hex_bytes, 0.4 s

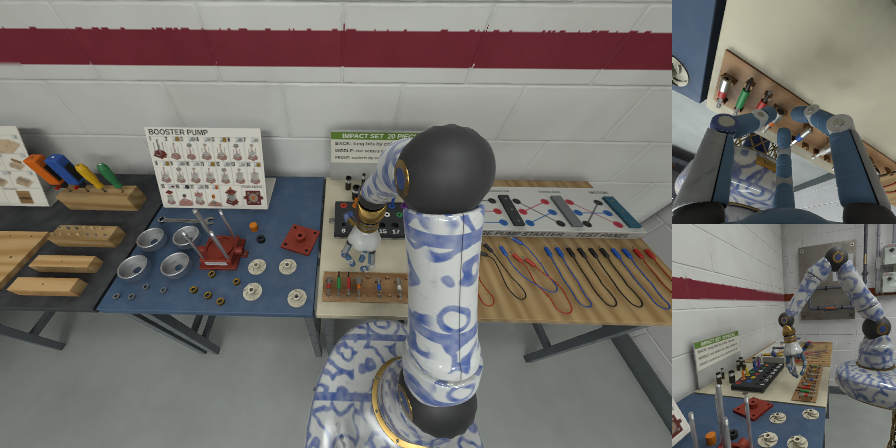R 71 655 380, -7 98 -17, 100 8 3, 21, tips 0 -18 146, 16 9 146, -17 10 147. Base. Camera 728, 0 78 63, 100 0 0

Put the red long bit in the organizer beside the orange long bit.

6C56E48FC8455DA7CBD95800800800800800800800800800800800800
